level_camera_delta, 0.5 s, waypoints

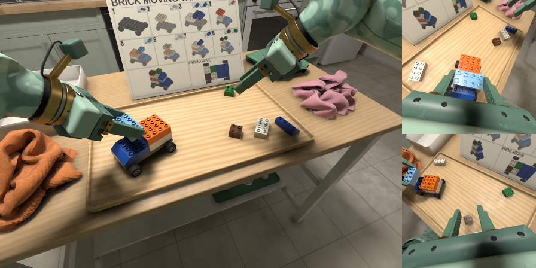R 98 230 395, -56 79 25, 41 0 91, 37. L -151 263 292, 48 74 47, 70 0 -71, 63. Base. Head -21 45. Camera 379, 0 71 70, 100 0 0

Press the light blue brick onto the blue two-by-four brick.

R500500500500500500500 L498530498500501500486 B500500500 E500501
